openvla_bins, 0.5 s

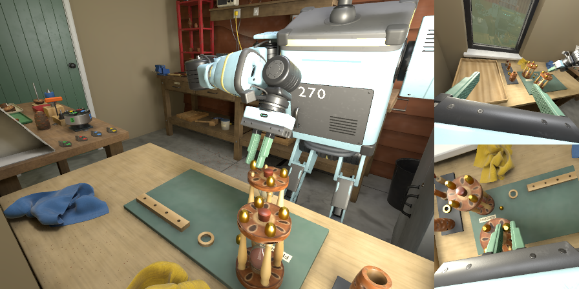R 90 39 548, -28 96 8, -75 -27 61, 17. L 639 -68 348, -82 49 -29, -50 -38 78, 110. Base. Camera 1230, -1 -91 -40

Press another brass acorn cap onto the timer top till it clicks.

127 137 133 128 128 128 0 128 128 128 128 128 128 255 128 128 128
